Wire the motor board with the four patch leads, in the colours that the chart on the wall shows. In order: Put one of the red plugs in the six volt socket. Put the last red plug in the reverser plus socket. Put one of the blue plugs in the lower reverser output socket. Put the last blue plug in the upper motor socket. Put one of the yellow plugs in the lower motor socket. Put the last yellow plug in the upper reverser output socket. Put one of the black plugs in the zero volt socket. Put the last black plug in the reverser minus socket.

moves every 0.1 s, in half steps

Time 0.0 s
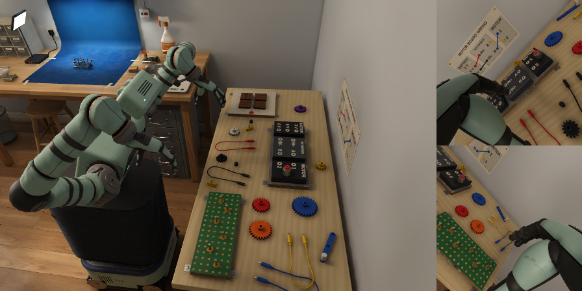C540 R450643399500600500599500486081t513490603i518589604m503590605e372643378 L483660497500600500401500513081t513510603i518411604m503410605e454639571

R498496502 L498498502
R495490503 L496490501
R491478502e488476508 L493476503500500498500e485474503
R489464502498500498500e477452512 L491462504e474452505
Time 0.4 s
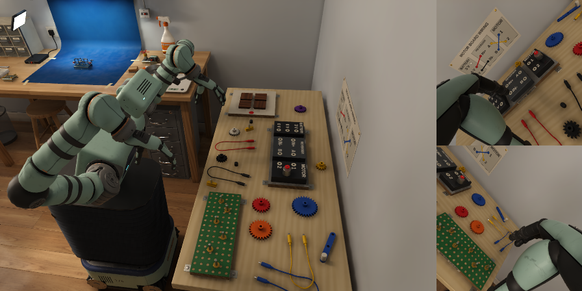C540 R450640399500600500599500487081t513490603i518589604m503590605e371641379 L483656497500600500401500513081t513510603i518411604m503410605e452637571

R487450503e475436513 L487448503498500498500e473442505
R491446504500500498500e482432517 L491446502e475442501
R498446502e487432516 L500448502e478446498
R502454500e490438510 L504456503e484452499
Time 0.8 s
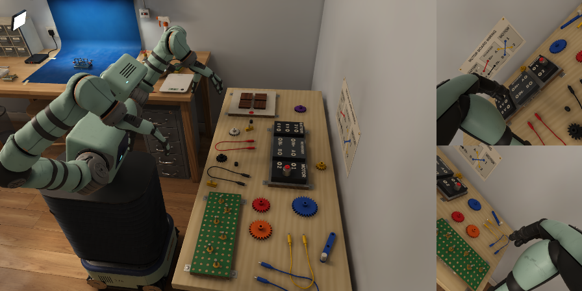C540 R448628399501600500599499487081t513490603i518589604m503590605e365626383 L481644497501600500401501513081t513510603i518411604m503410605e446623571

R502460500e491442506 L502460502e486454499
R500460502e491444504 L500460502e486454499
R497458504e491444504 L498460502e488456498
R498458502e493444507 L498458502e488456498
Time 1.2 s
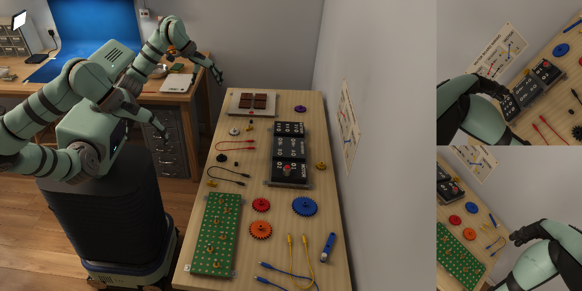C540 R448620399501600500599499486081t513490603i518589604m503590605e362613384 L481636497501600500401501513081t513510603i518411604m503410605e442612571

R500460502e494444507 L500460502e488456498
R502462502e495446505 L502462502e491458496
R502462500e497446505 L502464500e493460496
R502462500500500500500e498446508 L502464500e493460496
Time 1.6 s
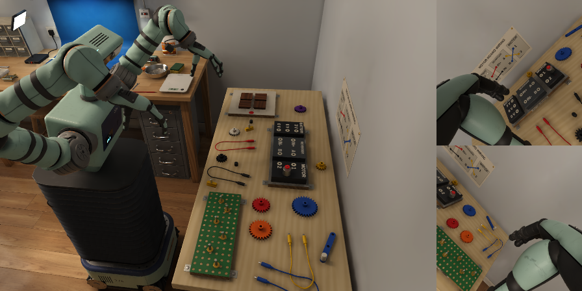C540 R449611399501600500599500487081t513490603i518589604m503590605e361601386 L482628497501600500401501513081t513510603i518411604m503410605e439602571

R502468502e499448506 L502470502500500500500e493462496
R504480503500500500500e500458500 L502482502500500502500e496470497
R504494501 L504494501
hold
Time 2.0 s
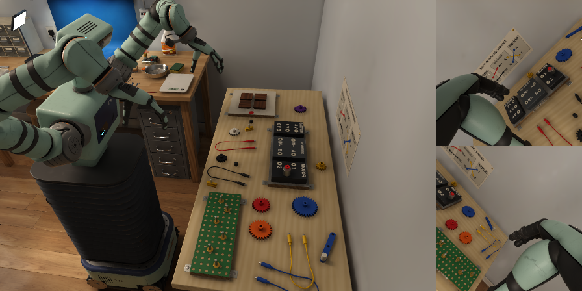C540 R450609399500600500599500487081t513490603i518589604m503590605e360593386 L482625497500600500401500513081t513510603i518411604m503410605e438595571

R500498500500500500500
hold
hold
hold
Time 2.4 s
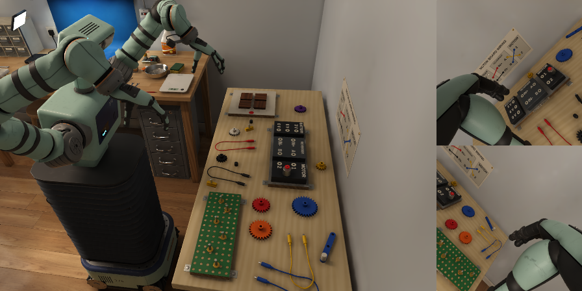C540 R450609398500600500599500487081t513490603i518589604m503590605e360593386 L483625497500600500401500513081t513510603i518411604m503410605e438596571

R495494503 Li499500500m500506500
Li498500500m500528495
Li496500500m501547477
Li496500500m502545463
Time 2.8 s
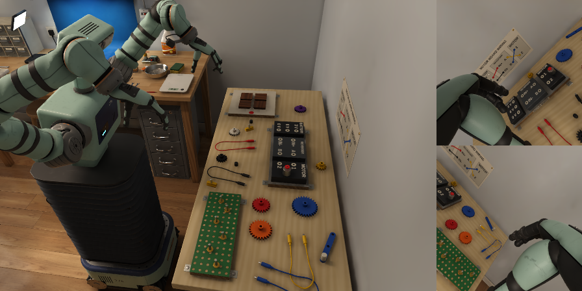C540 R450609399500600500599500487081t513490603i518589604m503590605e360593386 L483625497500600500401500513069t513510603i515411604m503447594e438596571

Lm502526466
hold
Lm500502492
Lm500501495
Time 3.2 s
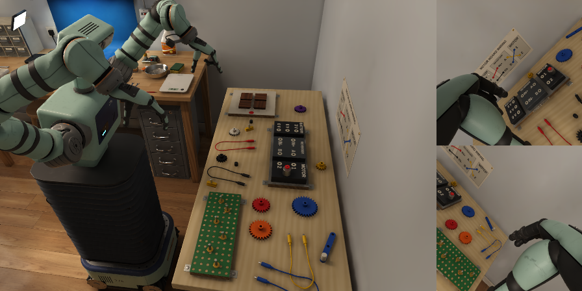C540 R450609399500600500599500487081t513490603i518589604m503590605e360593386 L483625497500600500401500513061t513511603i513412604m505463566e438596571

R498500502 Lt500498501i500503501
R500514498506496499500e508520473 L500502502506506499500t500492501i500508499m500500497
R504532493513490497500e511546445 L502510502513512498500t500489498i499512494
R508554483520484492500e513572425 L504516501519518498500t500488494i500512489
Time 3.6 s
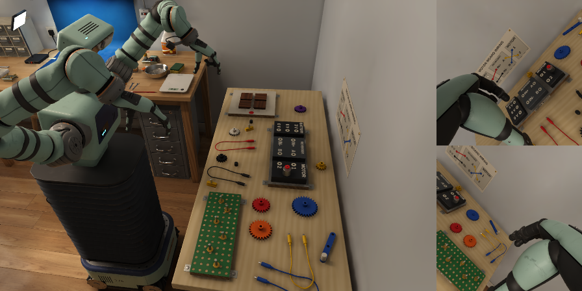C540 R451614398502600507600499492081t513490603i518589604m503590605e361598380 L483627497501600506402500520048t512504603i513424602m505463562e439596570

R511570478524482491500e515598415 L506522499525524497500i500510487
R513578478527480489500 L506524499527526497500i501510491
R514580482527478489500 L506524501527526497500t497502492i501510496
R513580484526478491500 L507524504527526499500i501510499
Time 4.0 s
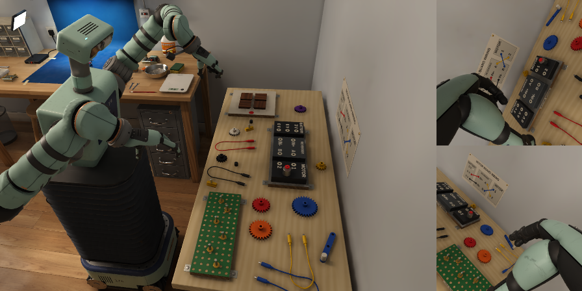C540 R455632393507596528599490507081t513490603i518589604m503590605e370629360 L485633497506596526408495538030t514492602i514436591m505463562e442599567

R514582482528478491500 L507524504527526499500t499501487i500505500
R511580484528478491500 L505524505527526499500t499494492i500504500
R511580484526480491500e521624506 L503522505527526499500t500490495i500502500
R512580482526480491500e521616517 L505524505527526499500t501489497
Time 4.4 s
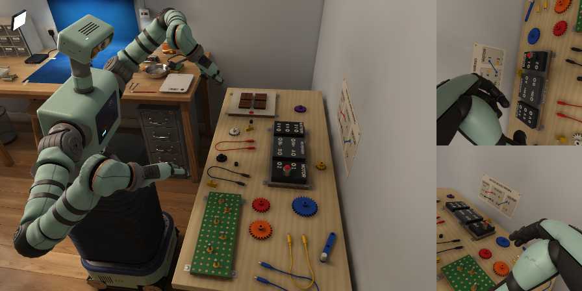C540 R458648390508588547597482518081t513490603i518589604m503590605e377662358 L487638498512590542416487552024t513488592i514441591m505463562e445602565

R514578482524480491500 L507526504527526499500
R513562486520484492500 L507526504526524501500t500497499
R508544491515488495500 L505526503526524501500t500499500
R502520498 L505524505526526501500t500498500
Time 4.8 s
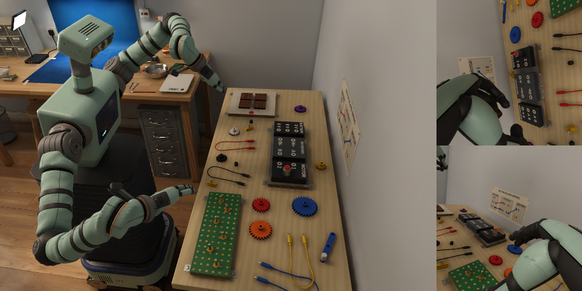C540 R461663387506579561592472526081t513490603i518589604m503590605e379679362 L490644499521580556427475564017t514482590i514442591m505463562e448606562

R498502502 L505524505526526501500t500495499i501507498m500500499
L505526505526526501500t500499500i500501500m501500500
R498496502500500500500 L505526505528526504500t501495498i501505498m500500499
L505526503528526504500t500501501i499497501m500500501
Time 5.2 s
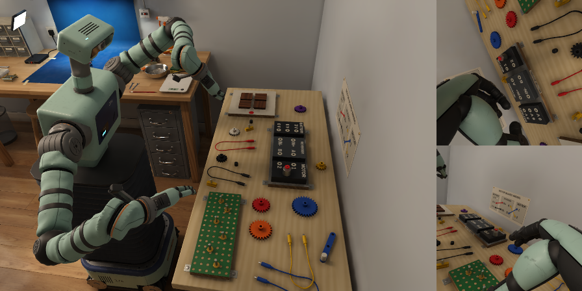C540 R461663387506578562592472527081t513490603i518589604m503590605e379679362 L492651500534566567444457570011t514478590i515445590m505463562e451610559

L505526503526524503500
L505524505526524503500t500502501
L505526507528526504500
L505526507527526506500
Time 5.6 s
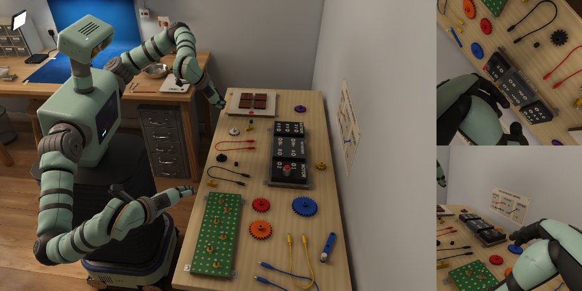C540 R461663387506578562592472527081t513490603i518589604m503590605e379679362 L494657501546552572459440569014t514479591i514442592m505464563e454614557

R497496504 L507526506525524505500
L507524506525524505500
L505526505527524506500
L505526507527524506500
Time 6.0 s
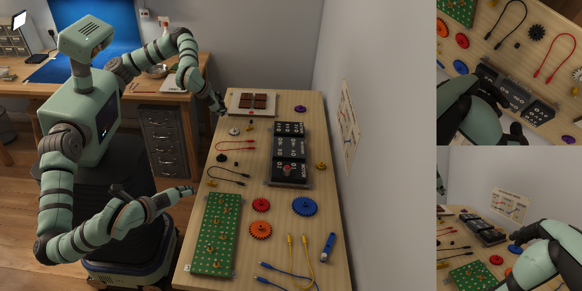C540 R461663387506578562592472527081t513490603i518589604m503590605e379679362 L496663501558539572475425561014t514479591i514442592m505464563e456618555

L505526507527524508500
L507524507527526508500
L507526507527526508500
L505526507527524508500
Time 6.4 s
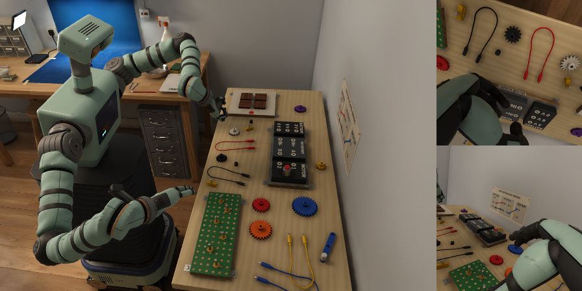C540 R461663387506578562592472527081t513490603i518589604m503590605e379679362 L499669502569528566490413547014t514479591i514442592m505464563e458623554

L505524507527524508500
L507524507527524510500
L507526507527524510500
L507524507527524510500
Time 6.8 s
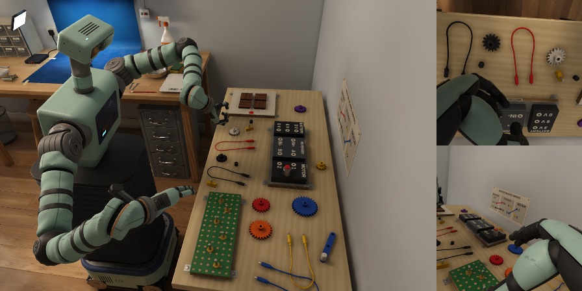C540 R461663387506578562592472527081t513490603i518589604m503590605e379679362 L501675503579521557504404529014t514479591i514442592m505464563e460628553

L505524507527522510500
L507524507527522510500
L507524507526524511500
L506524509526524511500
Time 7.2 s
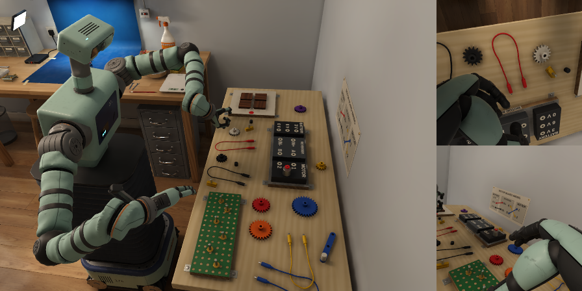C540 R461663387506578562592472527081t513490603i518589604m503590605e379679362 L503681504587517546516401506014t514479591i514442592m505464563e461633552

L506524509526524511500
L507524507526524511500
L507522507526522511500
L507522507526522511500
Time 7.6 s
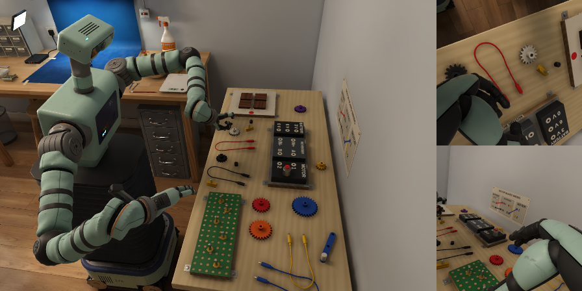C540 R461663387506578562592472527081t513490603i518589604m503590605e379679362 L505686505593517534524404482014t514479591i514442592m505464563e461638552

L507522507526522513500
L507524507526522513500
L507522507526522513500
L506522509526522513500
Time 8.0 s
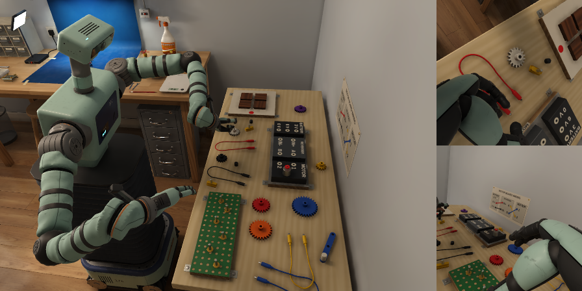C540 R461663387506578562592472527081t513490603i518589604m503590605e379679362 L507692506595521521528413459014t514479591i514442592m505464563e462642552

L506522509526522513500
L509522508525522515500
L509522508525522515500e500530500
L507522507525522515500
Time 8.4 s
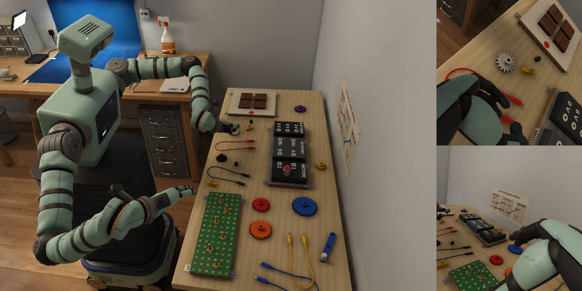C540 R461663387506578562592472527081t513490603i518589604m503590605e379679362 L510698507595530510529427438014t514479591i514442592m505464563e462647553

L507522507525522515500
L509522506525522515500
L509522506525520517500
L509520508525520517500
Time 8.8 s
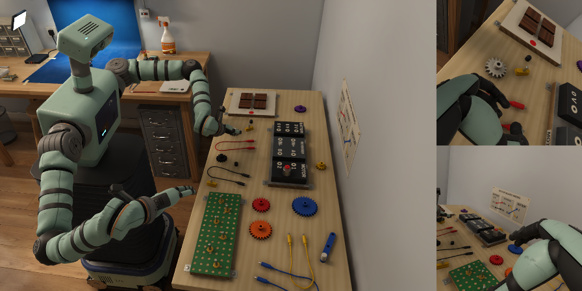C540 R461663387506578562592472527081t513490603i518589604m503590605e379679362 L512704507591541502526445421014t514479591i514442592m505464563e462651552

L507520507525520517500
L505518505525520517500
L505518503525520517500
L505518505525520517500
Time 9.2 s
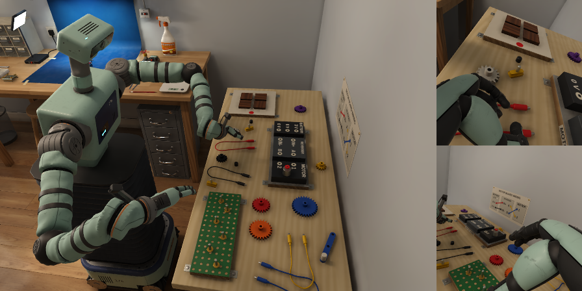C540 R461663387506578562592472527081t513490603i518589604m503590605e379679362 L513709508586552498520463409014t514479591i514442592m505464563e462654551

L503516505525520519500
L501514504525520519500
L500514502525520519500
L500514502525520519500
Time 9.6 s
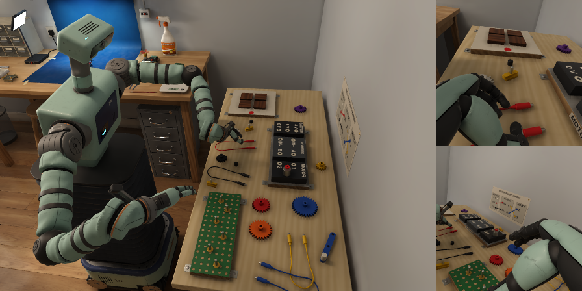C540 R461663387506578562592472527081t513490603i518589604m503590605e379679362 L514713508576565496509484402014t514479591i514442592m505464563e462656550

L500514502525518519500
L500510502519514516500
L498506502512510511500
L498502502507506506500
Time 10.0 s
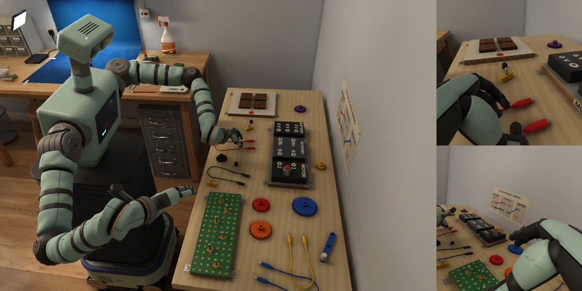C540 R461663387506578562592472527081t513490603i518589604m503590605e379679362 L514717508567574499499499400014t514479591i514442592m505464563e462658548

hold
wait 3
R497494504 L497496504
R495492503 L497494504
L497494504
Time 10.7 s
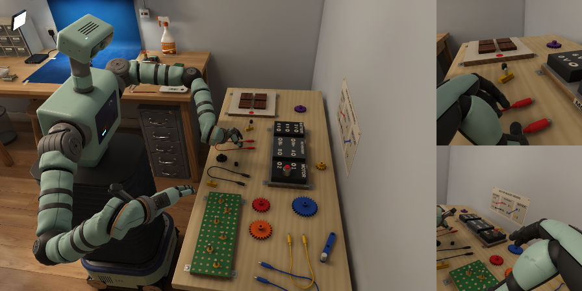C540 R461663387506578562592472527081t513490603i518589604m503590605e379679362 L514717508567574499498500400014t514479591i514442592m505464563e462658548

hold
hold
L512508500
L525520499
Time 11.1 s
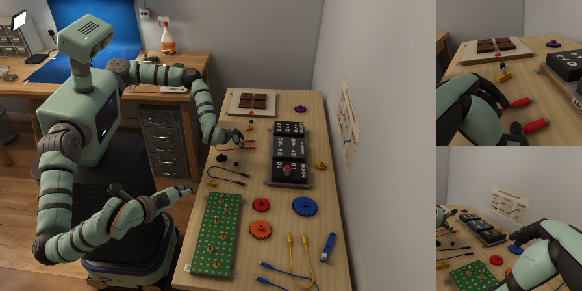C540 R460663387506578562592472527081t513490603i518589604m503590605e379679362 L516718508567574499498500400014t514479591i514442592m505464563e461659548

R499496504 L531526498498500500500
L529524498
L518524502
L508524502
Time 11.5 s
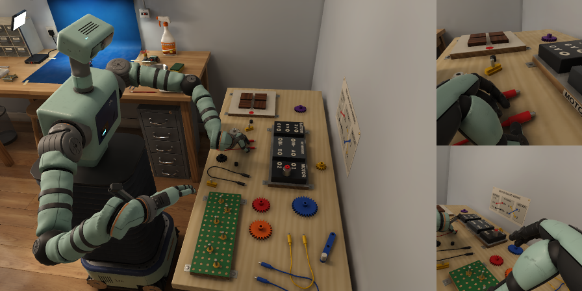C540 R461663387506578562592472527081t513490603i518589604m503590605e379679362 L522725508567575499498500400014t514479591i514442592m505464563e460664544

L502518502
L500508502
hold
hold
